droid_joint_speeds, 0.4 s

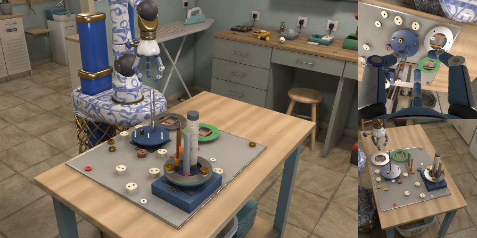R joints 7 -10 -18 113 -4 75 -94, 331 -143 1086, 0 -2 -100, 33 95 -2, 50, tips 0 -33 146, 28 16 146, -28 16 146. Torso joints 484. Base. Camera 1193 -1089 1538, -54 72 -45, 79 61 1

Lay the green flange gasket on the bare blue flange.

[0.00, 0.14, 0.06, 0.04, 0.05, -0.16, 0.38, 0.65, 0.000, 0.000, 0.000, 0.000, 0.000, 0.000, 0.000, 0.000, 0.000, 0.000, 0.000, 0.000, 0.000]
